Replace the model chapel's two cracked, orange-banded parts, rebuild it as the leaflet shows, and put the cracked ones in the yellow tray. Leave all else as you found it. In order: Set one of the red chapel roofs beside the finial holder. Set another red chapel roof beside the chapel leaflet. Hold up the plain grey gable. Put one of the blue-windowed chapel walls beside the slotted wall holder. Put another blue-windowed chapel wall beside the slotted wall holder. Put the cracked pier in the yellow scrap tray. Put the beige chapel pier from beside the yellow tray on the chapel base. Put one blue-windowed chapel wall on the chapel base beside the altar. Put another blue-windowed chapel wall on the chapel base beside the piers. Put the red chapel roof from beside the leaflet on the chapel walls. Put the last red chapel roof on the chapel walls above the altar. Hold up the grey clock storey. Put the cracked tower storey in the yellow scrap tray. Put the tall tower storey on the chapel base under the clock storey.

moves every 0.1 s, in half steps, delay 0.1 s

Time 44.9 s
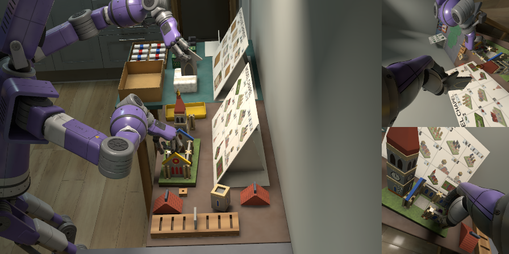C534 R462765599500600500600500493024t515527624i524566625m507566626r490540566e434712525 L483697645564577497505500600001t516462624i523446625m509446625r491466565e388679685

R500534500t500506500i500495500m500494500
R500536500t500506500i500495500m500494500
R500530500i500495500m500495500
R500522500t500505500i500494500m500494500
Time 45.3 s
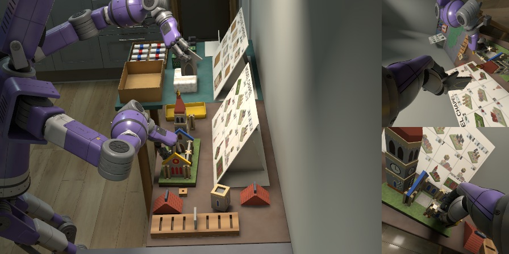C534 R462772599500600500600500493009t516534625i524559626m507557626r490540566e434715526 L483697645564577497505500600001t516462624i523446625m509446625r491466565e388679685

R500514500t499506500i500494500m500494500
Rt499506500i500494500m500495500
Rt500507498i499497499m499497498
Rt502518493i498493497m499493496r500501498
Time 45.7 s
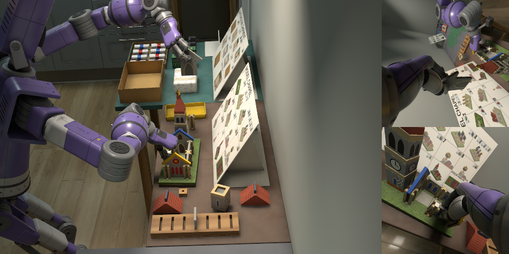C534 R462774600500600500600500493003t515536626i525554626m507554626r490540566e434715526 L483697645564577497505499600001t516462624i523446625m509446625r491466565e388679685

Rt503527487i497489494m498488493r500500497
Rt504529486i497487494m499487492r500500497
Rt504529487i496486494m499485492r500500497
Rr500500497
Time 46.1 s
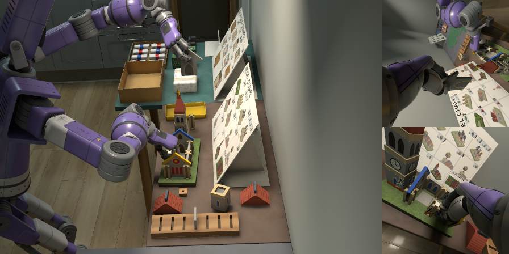C534 R462774599500600500600500493001t516538624i524554625m508554625r490540563e434715526 L483697645564577497505500600001t516462624i523446625m509446625r491466565e388679685

R500500500r500496500
Rr500497501
Rr500497502
Rr500498502
Rt504528487r500498502
Rr500498502
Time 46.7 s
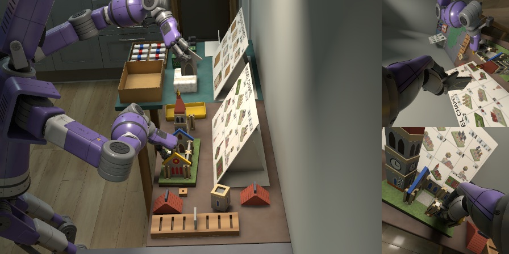C534 R462774600500600500600500493001t514538624i523554625m504553625r490536564e434715526 L483697645564577497505500600001t516462624i523446625m509446625r491466565e388679685

hold
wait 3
R501490498
R501476498e504484499
R500460500
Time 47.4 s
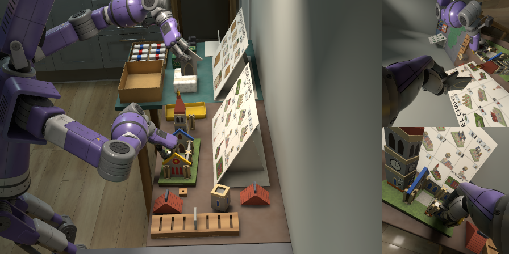C534 R462772599500600500600500493001t514538624i523554625m504553626r490534565e434714525 L483697645564577497505500600001t516462624i523446625m509446625r491466565e388679685

R500446500
R500430500
R499420497497500501500
R502408488500500500500
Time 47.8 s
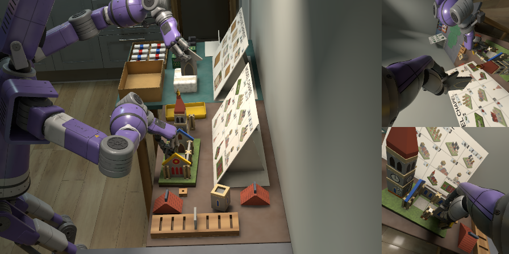C534 R462761599500600500600500493001t514538624i523554626m504553625r490534565e434711525 L483697645564577497505500600001t516462624i523446625m509446625r491466565e388679685

R501402475501496498500
R504414449
R504432426503496499500
R507458404503496499500
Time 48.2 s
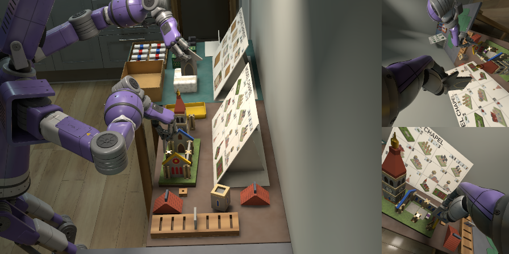C534 R463743592501600501600499495001t514538624i523554626m504553625r490534565e432703519 L483697646564577497505500600001t516462624i523446625m509446625r491466565e388679685

R509482392503494499500
R508506387503494499500
R508522387
R507536391501496498500e388470442
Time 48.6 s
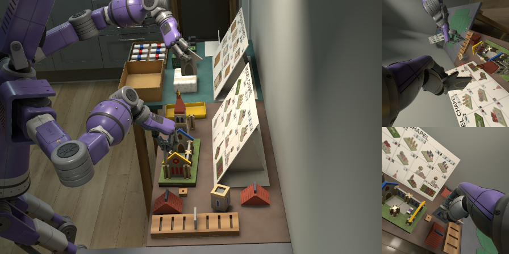C534 R464740570502600503600498499001t514538624i523554626m504553625r490534565e412696501 L483697645564577497505500600001t516462624i523446625m509446625r491466565e388679685

R508546394501496498500e397474455
R509556398503496497500e411476470
R507562404503496499500e429478480 L500500500
R506562414503496499500e449486488
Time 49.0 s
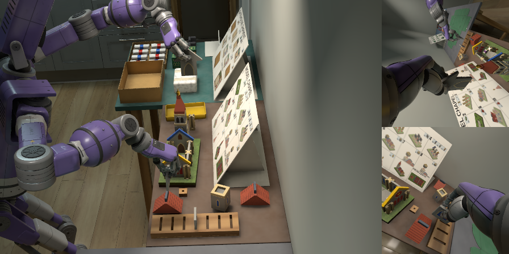C534 R466752546503600504600497502001t514538624i523554626m504553625r490534565e388689490 L483697645564577497505500600001t516462624i523446625m509446625r491466565e388679685

R506562428503496499500
R504558449501496498500
R503552465501498498500
R501542484
